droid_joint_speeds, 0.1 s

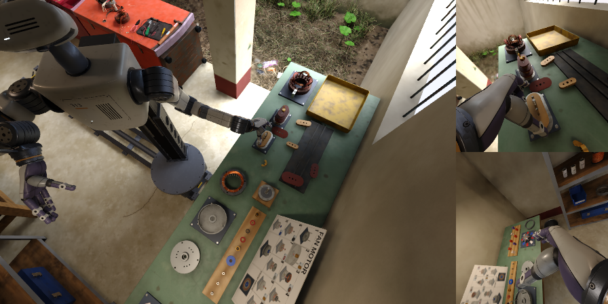R joints 94 41 -70 144 -128 98 -7, 454 -53 496, 53 73 -43, 66 -67 -33, 96, tips 15 -12 123, 21 106 124, 4 106 125, -13 107 122, -28 104 102. L joints -25 1 61 118 -15 -82 96, 97 643 96, 26 34 -90, 79 -61 0, 73, tips 15 13 123, 15 -106 124, 6 -44 74, -10 -41 65, -22 -40 58. Torso joints 813. Base. Camera 590 453 1082, -39 -1 -92, 8 100 -5

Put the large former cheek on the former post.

[-0.02, 0.01, -0.01, 0.00, -0.02, -0.01, 0.00, 0.00, 0.000, 0.000, 0.000, 0.000, 0.000, 0.000, 0.000, 0.000, 0.000, 0.000, 0.000, 0.000, 0.000, 0.000, 0.000, 0.33, 0.51, -0.06, 0.00, -0.04, -0.75, -0.19, 0.25, 0.000, 0.000, 0.000, 0.000, 0.000, 0.000, 0.000, 0.000, 0.000, 0.000, 0.000, 0.000, 0.000, 0.000, 0.000, 0.005, 0.000, 0.000, 0.00]
